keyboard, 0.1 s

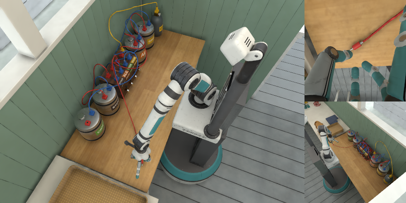R -67 1295 381, -4 100 -4, 99 4 14, 30, tips 0 -23 147, 113 -37 129, 13 18 147, -13 19 147, -113 -37 129. Base. Camera 1395, 0 86 51, 100 0 0

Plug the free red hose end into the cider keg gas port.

> a1 f15 w2 k1 l1 x1
